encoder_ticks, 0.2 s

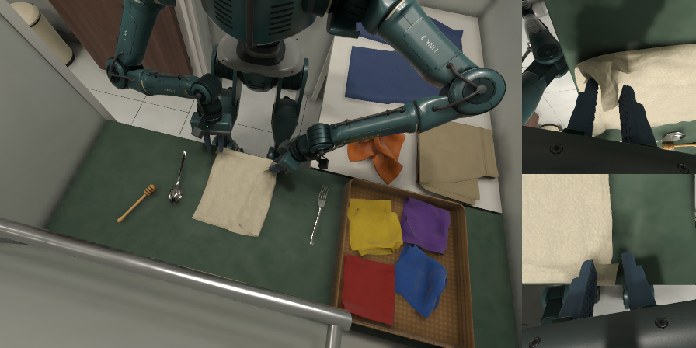R joints 24 31 -65 131 20 -102 66, 308 -85 834, 31 4 -95, 12 -99 -1, 27. L joints 82 52 -120 123 68 -37 145, 333 116 829, 5 -44 -90, 93 -32 21, 23. Torso joints 422. Base. Camera 638 89 1530, -36 -2 -93, -17 99 5
2321,2402,1310,3541,2271,891,2802,27,2985,2636,678,3445,2817,1626,3699,23,422,0,0,2048

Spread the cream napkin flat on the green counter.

2342,2401,1315,3569,2296,856,2813,30,3014,2656,681,3467,2849,1609,3682,25,421,0,0,2048
